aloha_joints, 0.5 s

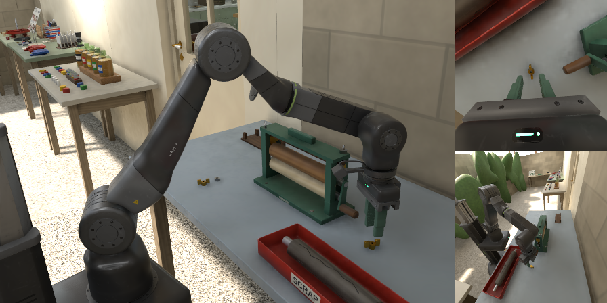R joints 33 45 68 0 68 1, 515 -368 59, 0 0 -100, 56 83 0, 34. Torso joints 343. Base. Camera -256 -797 619, 59 71 -40, 75 -66 -6
[0.569, 0.782, 1.179, 0.002, 1.181, 0.020, 0.31, 0.343, 0.000, 0.000, 0.000]

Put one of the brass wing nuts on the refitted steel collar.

[0.567, 0.835, 1.211, 0.002, 1.098, -0.043, 0.31, 0.344, 0.000, 0.000, 0.000]
